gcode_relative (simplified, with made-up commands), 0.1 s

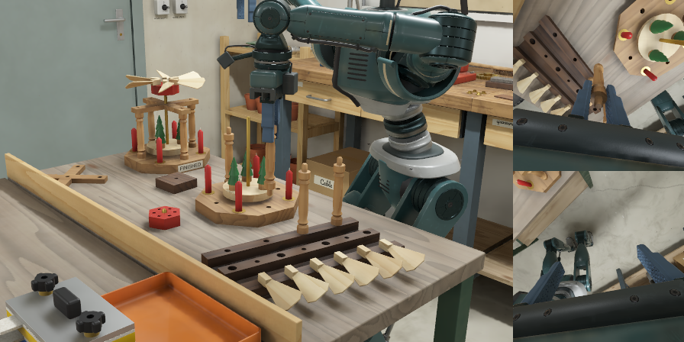R 304 -325 360, 0 0 -100, 0 -100 0, 110. L 454 389 207, 1 0 -100, -56 -83 -1, 21. Base. Camera 787 1428 500, -27 -91 -32, -96 28 1

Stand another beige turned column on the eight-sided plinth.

T2 G91 G1 X-10.4 Y-25.5 Z4.9 A-0.1 B-0.1 C0.1 S0.0
